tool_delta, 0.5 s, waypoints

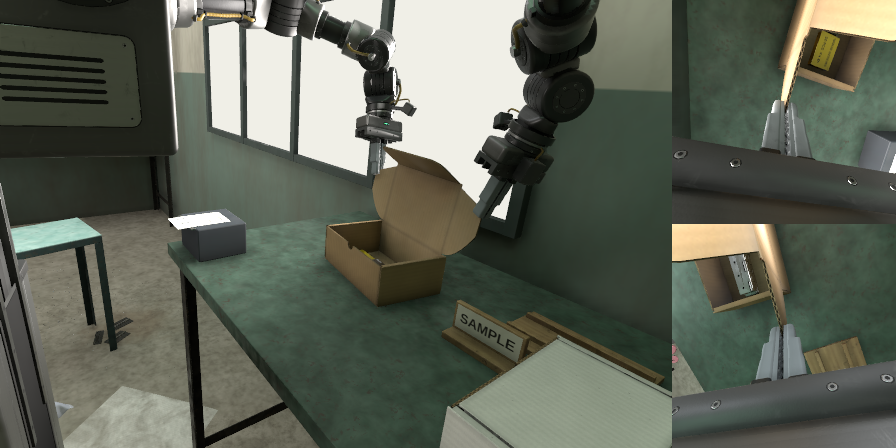R 265 182 648, -26 94 21, 90 16 39, 2. L 113 182 951, 2 94 -33, -84 -16 -51, 2. Base. Camera 372, 2 33 95, 100 -6 0

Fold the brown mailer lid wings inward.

R521451507472500589498 L520548506527500414498 B500500500
